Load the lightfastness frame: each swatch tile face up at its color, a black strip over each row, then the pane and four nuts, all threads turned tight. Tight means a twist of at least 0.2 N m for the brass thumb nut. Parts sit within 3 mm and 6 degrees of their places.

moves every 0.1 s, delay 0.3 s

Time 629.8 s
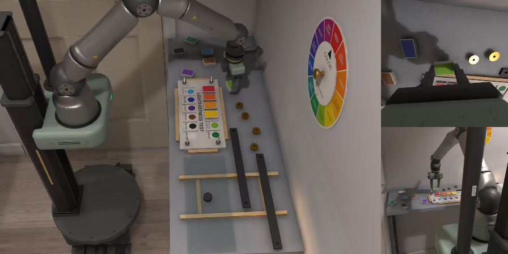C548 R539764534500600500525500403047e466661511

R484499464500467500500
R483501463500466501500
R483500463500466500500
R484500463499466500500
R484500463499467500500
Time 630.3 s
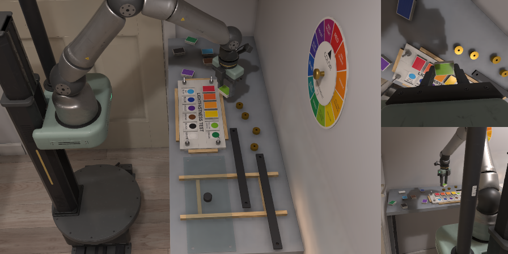C548 R532759517500600500571500430047e457653500

R485502464500467501500
R485505467500469501500
R489516476500477500500
R493524485500486500500
R497522493500494500500
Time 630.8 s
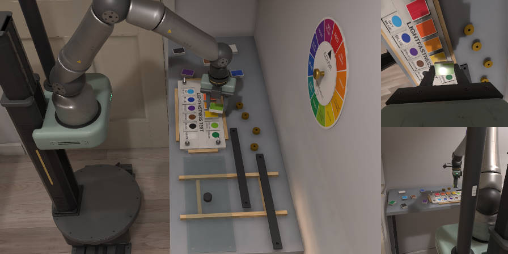C548 R523759497500600500599500487047e450649488

R499515498
R500508500
hold
hold
hold
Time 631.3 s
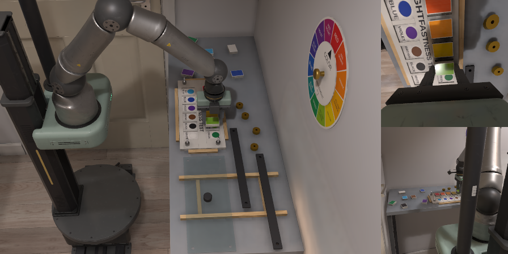C548 R520769491500600500600500505047e452652482

hold
R500503501500499500500
R500506501
R500506500500499500500
R500505500
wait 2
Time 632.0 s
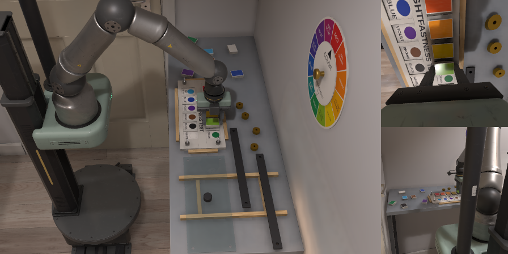C548 R520771491500600500600500506047e453652482

hold
R500500500500500500511
hold
hold
hold
R500495500
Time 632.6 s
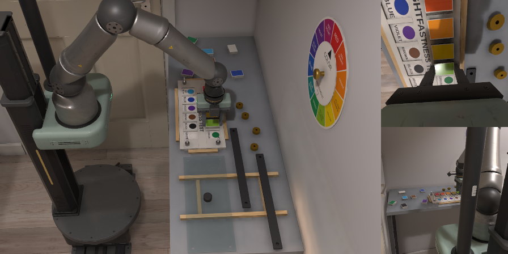C548 R520772491500600500600500506047e453653482

R500486500
R499477505501501500500
R498470515502502499503
R496474531503503499500
R492487548504505499500
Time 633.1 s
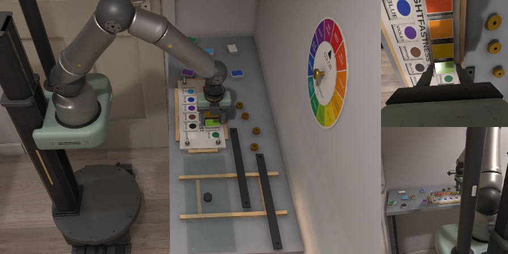C548 R520769491500600500600500506058e452652482

R491497559505507498500
R490499563506508498500
R490499565506507498500
R490500565506507498500
R490501564507507498500
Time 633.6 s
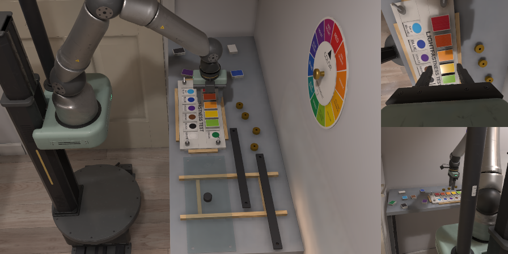C548 R517759511503600506600497498061e445646489

R490500564507507498500
R490500564507507499500
R490500564507507499500
R491500564507507499500
R490500565507507499500
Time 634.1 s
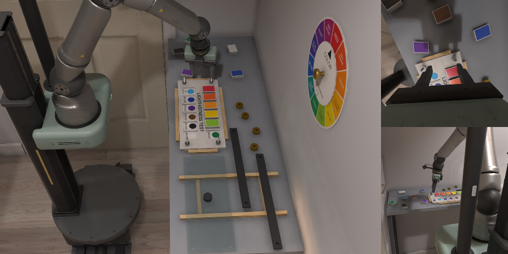C548 R511759547508598517598495483061e445645501

R490500564507507499500
R490500564507507499500
R490500562507507500500
R491500559506506500500
R493506548505505499500
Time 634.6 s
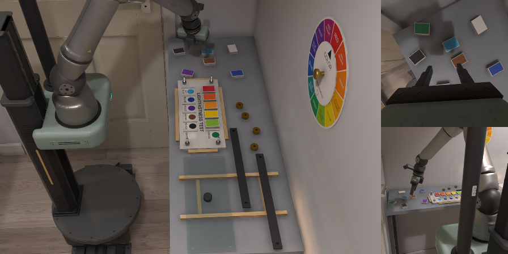C548 R506759583513595528595496469061e448648515

R494516533504503500500
R497520518503502500500
R500518506
R500512501
hold
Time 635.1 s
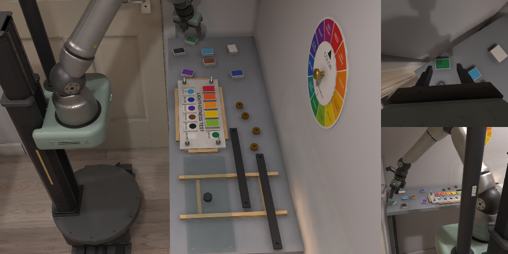C548 R501762612516592536591500459061e450653532

hold
hold
hold
hold
R500507500
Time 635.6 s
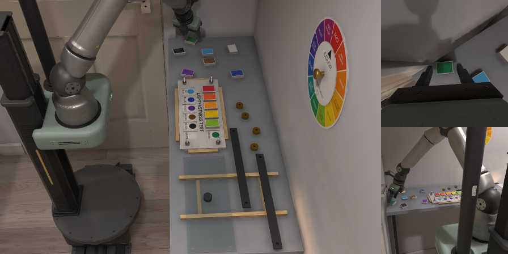C548 R501768614517591537591500458061e452656534

R499514500
R499514500
R500509500
R500505500
R500502500
hold
